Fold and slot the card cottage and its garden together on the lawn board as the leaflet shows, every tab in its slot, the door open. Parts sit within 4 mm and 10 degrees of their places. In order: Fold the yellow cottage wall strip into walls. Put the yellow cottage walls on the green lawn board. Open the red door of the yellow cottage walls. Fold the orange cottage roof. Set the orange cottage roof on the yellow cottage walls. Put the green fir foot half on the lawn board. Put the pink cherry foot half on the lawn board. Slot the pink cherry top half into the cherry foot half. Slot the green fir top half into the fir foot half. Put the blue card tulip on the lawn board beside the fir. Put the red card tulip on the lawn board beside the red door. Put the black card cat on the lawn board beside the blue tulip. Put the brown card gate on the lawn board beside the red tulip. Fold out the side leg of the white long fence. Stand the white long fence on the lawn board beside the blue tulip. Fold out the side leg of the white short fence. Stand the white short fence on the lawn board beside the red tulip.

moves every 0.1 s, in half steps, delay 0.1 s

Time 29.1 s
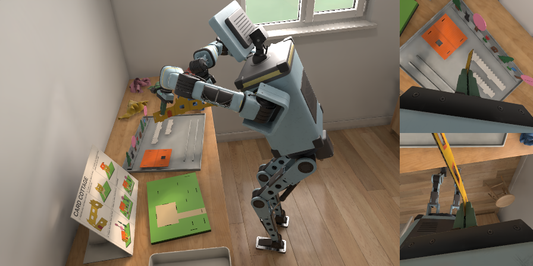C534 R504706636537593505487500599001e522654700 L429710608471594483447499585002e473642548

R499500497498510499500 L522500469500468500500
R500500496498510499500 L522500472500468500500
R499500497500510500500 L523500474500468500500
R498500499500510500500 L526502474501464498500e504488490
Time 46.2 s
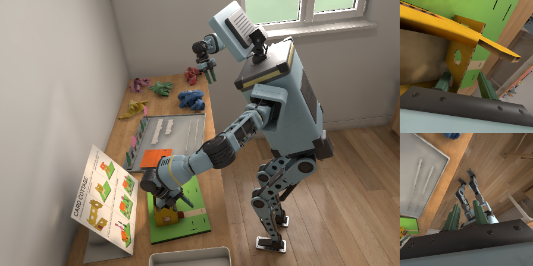C534 R502700673527593473571500570030e553655727 L463749469557582495580446525055e501671467

hold
L494500501504500505500
L487500502508500510500
L486500500507500511500
L484502499506502513500
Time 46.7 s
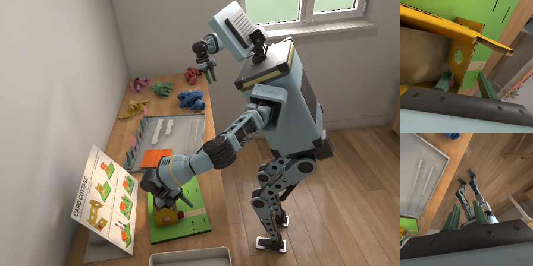C534 R502700673527593473571500570030e553655727 L462749469554584497582448523055e502671466

L484502499502502515500
L485502498499502516500
L485502498499502516500
L486498500499502516500
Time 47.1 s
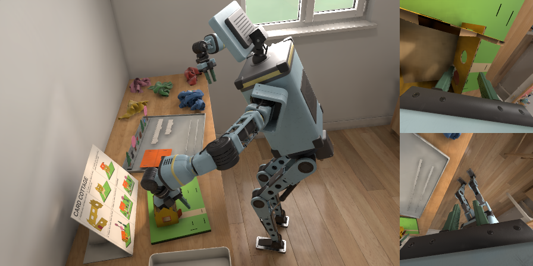C534 R502700673527593473571500570030e553655727 L458749469544590498588457521055e505671464

L485492502499502521500
L483490504500502523500
L482492506500500523500
L478496510502500523500
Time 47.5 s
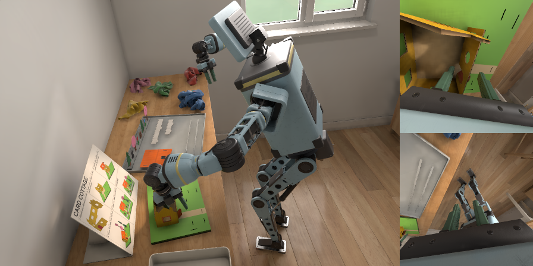C534 R502700673527593473571500570030e553655727 L454748469528596497594473520055e512671460

L475500513502502523500
L476502516502502523500
L479502515503500521500
L482502510504500517500
